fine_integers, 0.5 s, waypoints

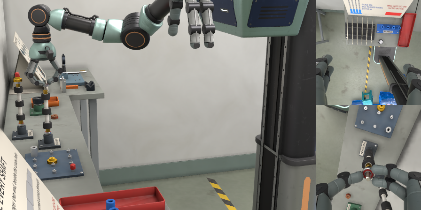R 527 -497 1069, 0 0 -100, 94 33 0, 13, tips 0 -17 130, 12 13 131, -12 13 131. L 314 326 1339, 0 0 -100, 0 -100 0, 126, tips 0 75 145, 12 -74 147, -12 -74 147. Base. Camera 574 1058 1436, -26 -92 -28, -96 27 0
52748,-49721,106926,-18187,-25585,37,1282,0,-1688,13000,1152,1315,13065,-1151,1292,13085,31413,32572,133916,-31408,-1,29,12610,0,7515,14544,1152,-7409,14653,-1152,-7409,14653,0,0,0

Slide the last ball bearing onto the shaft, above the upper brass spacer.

52797,-49676,105724,-18206,-25610,46,1809,0,-2043,13005,1151,1620,13072,-1151,1599,13096,31441,32651,133893,-31404,9,38,12610,0,7515,14544,1151,-7409,14653,-1152,-7409,14653,-21,5,3
